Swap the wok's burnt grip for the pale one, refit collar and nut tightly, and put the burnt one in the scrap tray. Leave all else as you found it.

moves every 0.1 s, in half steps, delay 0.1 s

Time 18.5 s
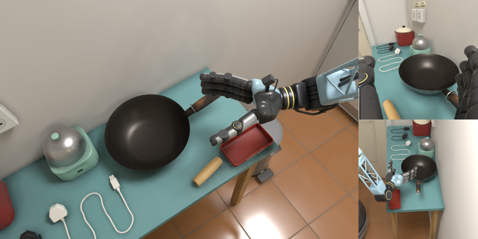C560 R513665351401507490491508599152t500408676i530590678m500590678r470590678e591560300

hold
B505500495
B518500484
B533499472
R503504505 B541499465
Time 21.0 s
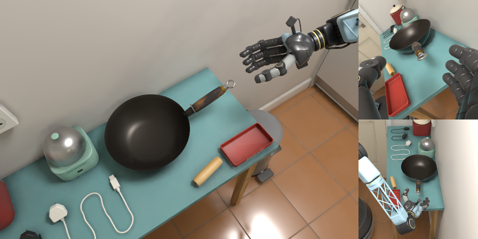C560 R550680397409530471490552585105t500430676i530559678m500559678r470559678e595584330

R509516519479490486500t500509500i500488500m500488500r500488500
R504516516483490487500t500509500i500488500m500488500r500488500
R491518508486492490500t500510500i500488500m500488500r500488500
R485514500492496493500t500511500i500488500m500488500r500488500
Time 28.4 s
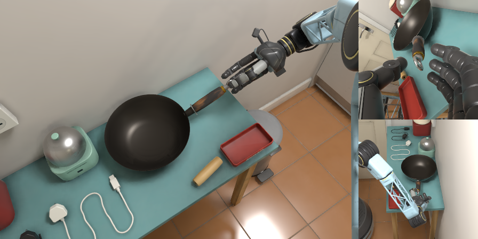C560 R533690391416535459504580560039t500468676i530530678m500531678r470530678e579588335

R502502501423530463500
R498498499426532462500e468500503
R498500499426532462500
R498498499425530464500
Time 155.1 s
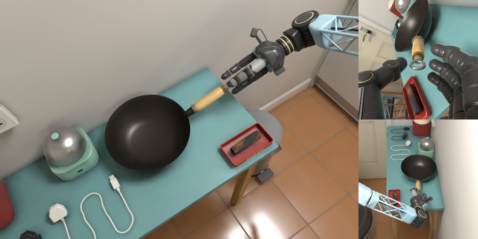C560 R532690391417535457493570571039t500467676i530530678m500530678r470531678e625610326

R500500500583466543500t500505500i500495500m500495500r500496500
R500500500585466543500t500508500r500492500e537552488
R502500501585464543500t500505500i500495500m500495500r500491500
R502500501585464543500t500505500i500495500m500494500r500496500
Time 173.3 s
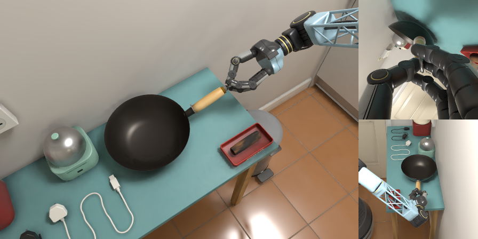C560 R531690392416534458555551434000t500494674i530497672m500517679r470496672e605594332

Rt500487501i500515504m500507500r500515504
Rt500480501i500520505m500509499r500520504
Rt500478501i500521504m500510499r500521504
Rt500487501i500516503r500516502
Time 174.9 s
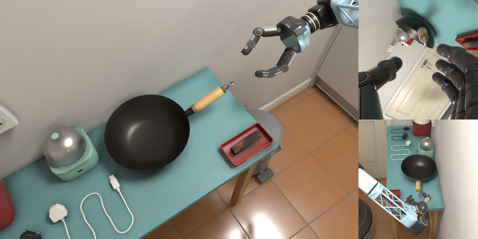C560 R551675402416535458555551433068t500455676i530544678m500546678r470544678e609594330

R506494502500500500500t500487500i500512500m500512500r500512500
Rt500487500i500512500m500512500r500512500
Rt500487500i500512500m500512500r500512500
Rt500487500i500512500m500512500r500512500
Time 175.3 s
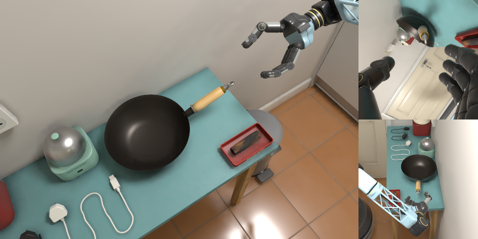C560 R551674402416535458555551433096t500441676i530558678m500561678r470558678e609594330

R500500500t500487500i500512500m500512500r500512500
Rt500486500i500512500m500512500r500512500
Rt500488500i500512500m500512500r500512500
Rt500488500i500512500m500512500r500512500
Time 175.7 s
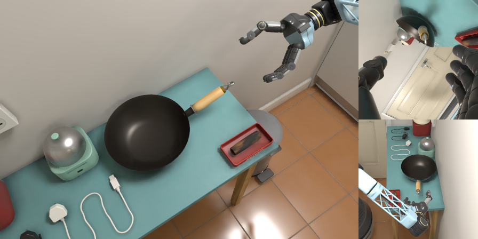C560 R551674402416535458555551433126t500426676i530573678m500575679r470573678e609594330

Rt500489500i500511500m500511500r500511500
Rt500489500i500510500m500508500r500510500
Rt500492501i500507501m500507500r500507501
Ri500507500r500507500
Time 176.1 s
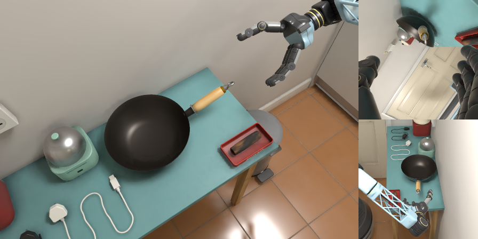C560 R551674402416535458555551433151t500413676i530586678m500588678r470586678e609594330

Rt500495500
Rt500495499
Rt500496499
hold
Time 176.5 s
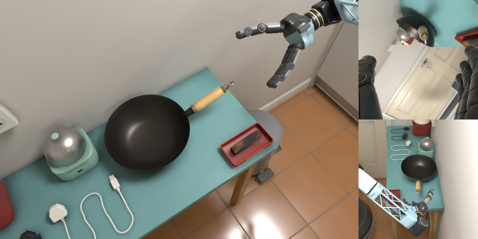C560 R551674402416535458555551433152t500408676i530591678m500590678r470591678e609594330

hold
hold
hold
hold
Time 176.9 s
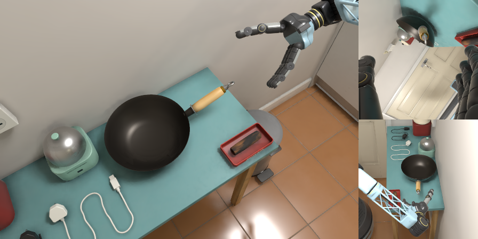C560 R551674402416535458555551433152t500407676i530591678m500590678r470591678e609594330

done
